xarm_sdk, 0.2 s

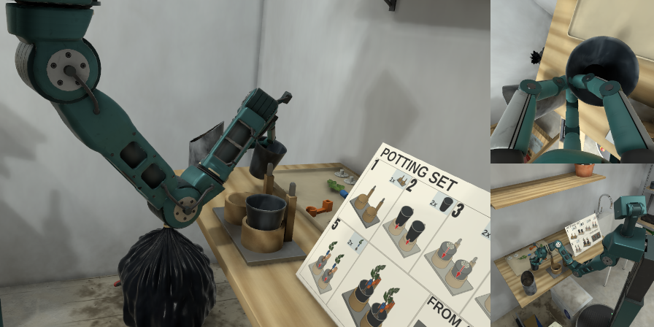R 627 78 1031, 49 40 -77, -46 -63 -62, 1, tips 0 -9 151, 8 4 152, -7 4 151. Base. Camera -228 -717 1367, 68 66 -32, 71 -70 7
arm.set_servo_cartesian([627.1, 77.7, 1030.6, -141.3, -7.3, -42.0])
arm.set_gripper_position(7)
arm.move_thumb(0.0, -9.2, 150.8)
arm.move_index(7.8, 4.5, 152.2)
arm.move_middle(-7.3, 4.2, 151.0)
base.move(0.0, 0.0, 0.0)

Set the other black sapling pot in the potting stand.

arm.set_servo_cartesian([576.5, 66.1, 1040.7, -140.2, -8.4, -35.1])
arm.set_gripper_position(0)
arm.move_thumb(1.0, -1.2, 146.7)
arm.move_index(-9.2, -6.5, 140.2)
arm.move_middle(4.7, 1.2, 144.0)
